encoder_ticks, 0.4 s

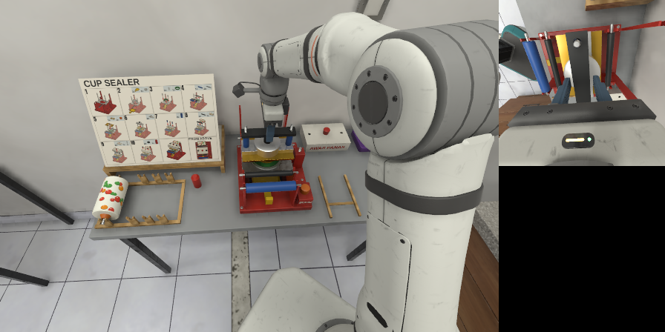R joints -51 28 92 0 60 -79, 414 439 244, 0 1 -100, 77 64 1, 42. Torso joints 463. Base. Head 36 53. Camera -17 194 736, 48 35 -80, 59 -81 0
1468,2368,3091,2052,2727,1150,42,463,0,0,2048,2461,2656

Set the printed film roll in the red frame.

1460,2353,3063,2051,2770,1170,42,463,0,0,2048,2460,2656
